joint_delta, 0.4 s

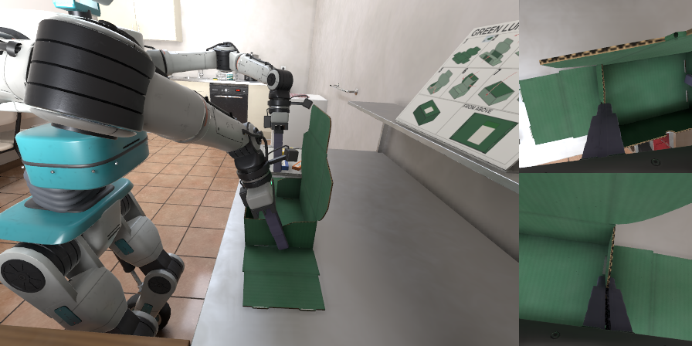R joints 92 30 -114 102 63 -62 81, 527 -122 19, 38 1 -92, 2 -100 0, 3. L joints 99 36 -107 90 104 -68 52, 514 131 103, 4 -21 -98, 2 -98 21, 0. Torso joints 330. Camera 479 -612 398, -2 92 -39, 100 5 5

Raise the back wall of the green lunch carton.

R490494495487496507499498 L487583509461515468385501
